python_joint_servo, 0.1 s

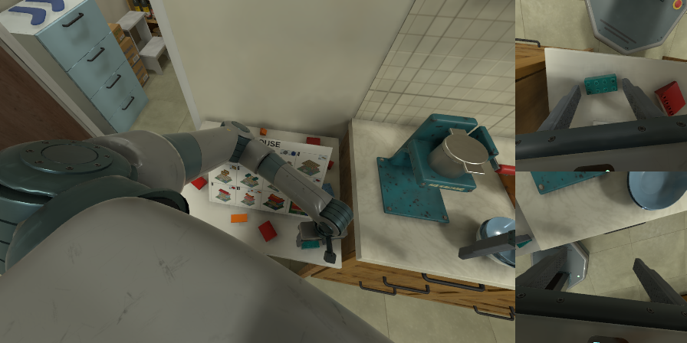R joints 122 64 -136 130 89 -69 61, 443 -361 310, 0 0 -100, 0 -100 0, 128. L joints 50 15 -98 111 48 -88 -42, 364 -19 39, 0 0 -100, -62 79 0, 81. Torso joints 830. Base. Head 34 58. Camera 112 36 800, 43 30 -85, 56 -83 0
right.servo_j([2.129, 1.124, -2.379, 2.277, 1.556, -1.198, 1.064])
right.gripper.move(0.128)
left.servo_j([0.878, 0.256, -1.709, 1.931, 0.830, -1.543, -0.741])
left.gripper.move(0.081)
torso.move(0.830)
base.move(0.000, 0.000, 0.000)
head.move(0.595, 1.015)

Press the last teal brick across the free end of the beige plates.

left.servo_j([0.861, 0.254, -1.719, 1.901, 0.812, -1.519, -0.749])
